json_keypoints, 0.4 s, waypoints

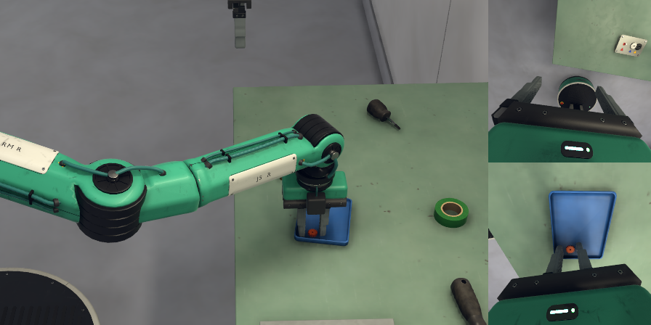R 774 -181 867, 1 0 -100, 100 1 1, 27. L 648 229 1052, 0 0 -100, 0 -100 0, 110. Camera 644 -1241 1935, 0 76 -65, 100 -2 -1
{"right": {"points": [773.1, -180.6, 987.0, 750.2, -181.0, 866.8, 797.2, -180.5, 867.1]}, "left": {"points": [648.4, 229.1, 1172.0, 648.2, 164.1, 1052.0, 648.0, 294.1, 1052.0]}}

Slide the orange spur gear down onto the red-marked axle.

{"right": {"points": [773.4, -181.1, 986.8, 764.0, -181.4, 866.7, 784.0, -181.2, 866.8]}, "left": {"points": [648.4, 229.0, 1171.9, 648.3, 164.1, 1051.9, 648.1, 294.1, 1051.9]}}
